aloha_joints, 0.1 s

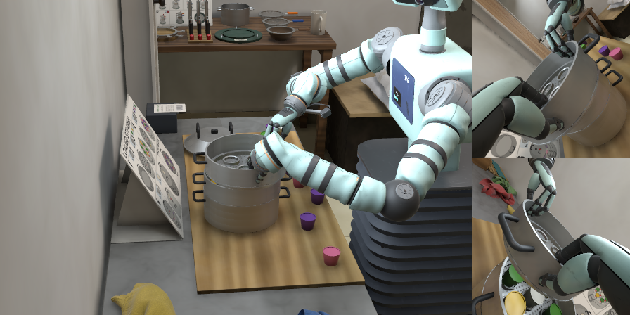R joints 58 30 -52 121 52 -90 77, 446 47 220, 25 19 -95, 76 56 31, 0, tips 13 35 104, 18 44 105, 3 45 106. L joints 43 53 -19 89 131 -89 -26, 510 213 218, 5 -29 -96, -19 94 -30, 0, tips 12 -34 104, 18 -43 106, 2 -44 105. Torso joints 283. Base. Camera 704 1670 999, -8 -89 -44, -100 9 1
[0.753, 0.920, -0.337, 1.554, 2.287, -1.560, -0.455, 0.00, 0.012, -0.034, 0.104, 0.018, -0.043, 0.106, 0.002, -0.044, 0.105, 1.012, 0.521, -0.915, 2.115, 0.899, -1.573, 1.339, 0.00, 0.013, 0.035, 0.104, 0.018, 0.044, 0.105, 0.003, 0.045, 0.106, 0.283, 0.000, 0.000, 0.000]

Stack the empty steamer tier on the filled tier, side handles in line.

[0.777, 0.858, -0.377, 1.589, 2.196, -1.494, -0.413, 0.00, 0.018, -0.065, 0.086, 0.016, -0.022, 0.095, 0.005, -0.032, 0.098, 0.949, 0.639, -0.878, 2.183, 0.915, -1.508, 1.284, 0.00, 0.017, 0.064, 0.088, 0.016, 0.023, 0.094, 0.004, 0.031, 0.098, 0.283, 0.000, 0.000, 0.000]
